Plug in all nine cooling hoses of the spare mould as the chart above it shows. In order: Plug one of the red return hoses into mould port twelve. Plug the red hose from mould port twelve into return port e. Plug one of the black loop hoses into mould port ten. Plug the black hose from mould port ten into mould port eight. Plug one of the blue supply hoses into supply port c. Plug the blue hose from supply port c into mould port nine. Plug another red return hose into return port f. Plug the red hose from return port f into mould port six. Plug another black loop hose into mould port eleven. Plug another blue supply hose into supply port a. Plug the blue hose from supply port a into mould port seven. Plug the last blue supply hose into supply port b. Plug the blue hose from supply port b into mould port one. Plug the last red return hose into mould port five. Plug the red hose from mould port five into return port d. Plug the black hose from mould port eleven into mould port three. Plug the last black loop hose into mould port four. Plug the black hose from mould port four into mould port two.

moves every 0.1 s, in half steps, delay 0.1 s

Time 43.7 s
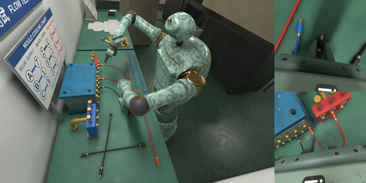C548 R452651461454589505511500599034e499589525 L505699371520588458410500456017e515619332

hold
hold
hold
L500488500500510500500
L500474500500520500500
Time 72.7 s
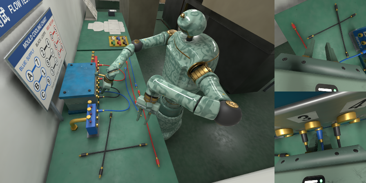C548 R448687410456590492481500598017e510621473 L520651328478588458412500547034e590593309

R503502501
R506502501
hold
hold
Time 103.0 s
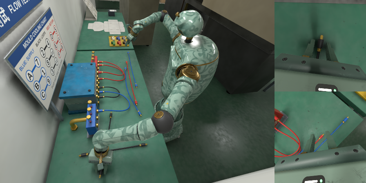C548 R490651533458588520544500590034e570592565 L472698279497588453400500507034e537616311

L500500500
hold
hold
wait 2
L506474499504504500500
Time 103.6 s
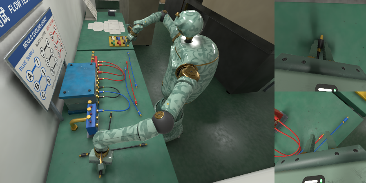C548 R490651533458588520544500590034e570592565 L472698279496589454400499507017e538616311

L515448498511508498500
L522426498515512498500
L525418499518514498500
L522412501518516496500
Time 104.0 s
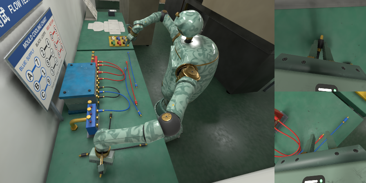C548 R490651533458588520544500590034e570592565 L475689279494591460401499512017e545613307

L518408503520516495500
L512402511520516495500
L505396520522518493500
L496394531524518492500
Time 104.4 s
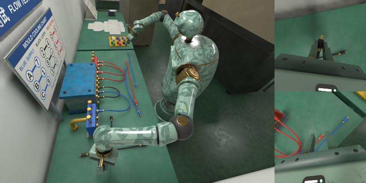C548 R490651533458588520544500590034e570592565 L478671280493596474403499524017e553610303

L488394538522518491500
L484396546520520490500
L485398556520522490500e462448526
L492408571518524491500
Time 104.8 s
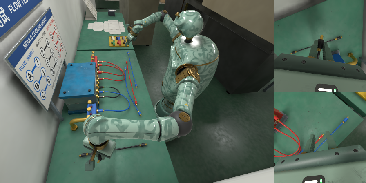C548 R490651533458588520544500590034e570592565 L476649287496599490407500536017e549604305

L498422584514526492500
L505442596508528495500
L509458605505530497500
L516476610503528498500
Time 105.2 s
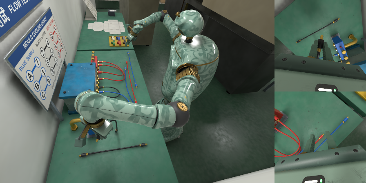C548 R490651533458588520544500590034e570592565 L475633304500600500415500553017e545595308

L519488611501526497500
L519494613500528500500
L520494615500528500500
L521496614500526500500
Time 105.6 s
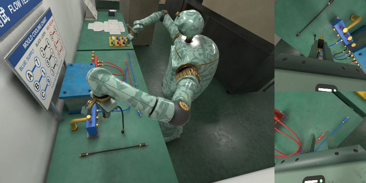C548 R490651533458588520544500590034e570592565 L478630327500600500427500569017e545594309

L521496614500526500500
L520496612501528502500
L520494612499528503500
L520496612499526503500
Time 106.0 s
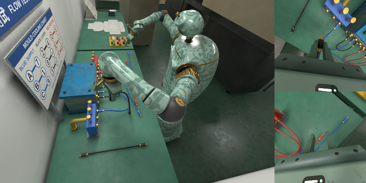C548 R490651533458588520544500590034e570592565 L482629350499600499442500582017e541592312

L519496613500526500500
L517498614501528502500
L512502615499526503500
L505510614499522506500
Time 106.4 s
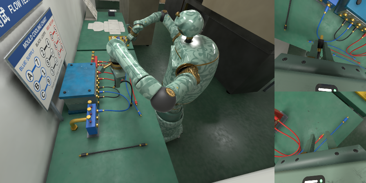C548 R490651533458588520544500590034e570592565 L485628373497600498459501591017e532588320

L494518612500520507500
L482528608499518510500
L470536603498514513500
L460544598500510514500
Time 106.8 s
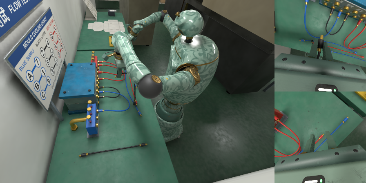C548 R490651533458588520544500590034e570592565 L484631396492600496473501596017e520586334

L452550593498506515500
L448556587499504517500
L444558584497502518500
L444562580497502518500
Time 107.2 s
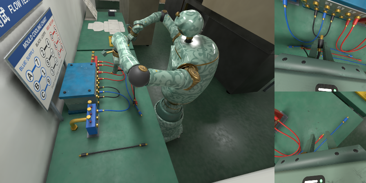C548 R490651533458588520544500590034e570592565 L474641415481598495478501598017e510590351

L445566574498502520500
L453570557500502519500
L461576543499502517500
L469580526498502515500
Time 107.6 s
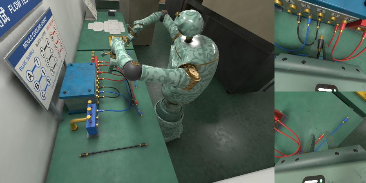C548 R490651533458588520544500590034e570592565 L463655429469595492479501598017e505597366

L475584516498502515500
L476586508500502514500
L480586505500502514500
L480584503498502513500
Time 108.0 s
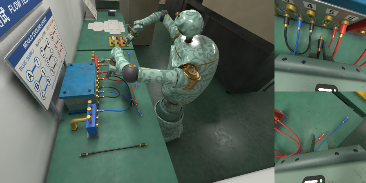C548 R490651533458588520544500590034e570592565 L457672433460591491480501598017e503606372

L482576502498502513500
L478554499499500510500
L475530497
L482510497
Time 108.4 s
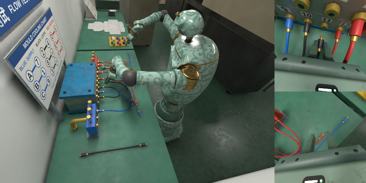C548 R490651533458588520544500590034e570592565 L452687434452587490481501598017e503616375

hold
hold
hold
L492498498e501508497
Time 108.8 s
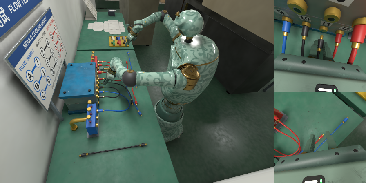C548 R490651533458588520544500590034e570592565 L450688433452587490481500598017e503617375

L483496499500502500500
L479496497
L479498497
L481500495501500502500
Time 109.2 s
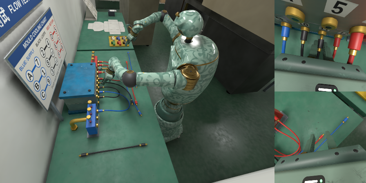C548 R490651533458588520544500590034e570592565 L446688433452587490482501598017e503618376

L479500497
L474500495
L471502495
hold
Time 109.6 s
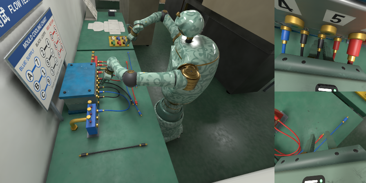C548 R491650533458588520544501590034e570592565 L444687432453588491482500598017e503618377

hold
hold
L486502497
L493502500
L498502501
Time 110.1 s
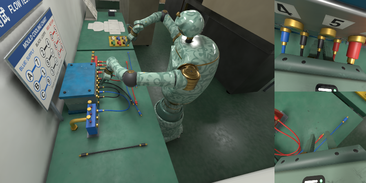C548 R491650533458588520544500590034e570592565 L444687432452587491481500598017e503619377

L503502501501502502500
L506502501
hold
hold
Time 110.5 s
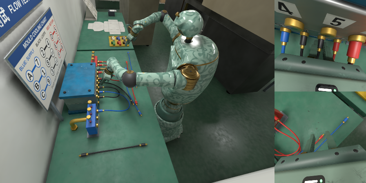C548 R490651533458588520544500590034e569592565 L444687432451587491482500598017e503618376

L503502501500502500514
L501502502
L500500500
hold
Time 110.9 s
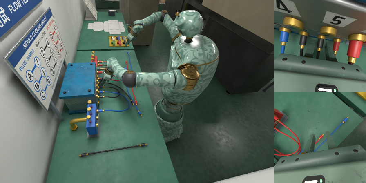C548 R490651533458588520544500590034e570592565 L444688432451587492483500598031e503619376

hold
L503494501
L515474502
L527452502500498500500
